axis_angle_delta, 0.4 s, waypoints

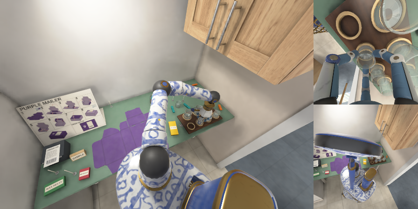R -6 -497 838, 0 1 -100, 2 -100 -1, 40, tips 0 -28 147, 25 13 146, -25 14 146. Base. Head -54 50. Camera -15 88 1591, 38 -52 -77, -81 -59 0

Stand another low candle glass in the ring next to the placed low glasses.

position: 0.0 0.0 0.1; gripper: 4.5; thumb: 0.0 -0.3 0.0; index: 0.2 0.2 0.0; middle: -0.2 0.2 0.1
base: 0.0 0.0 0.0
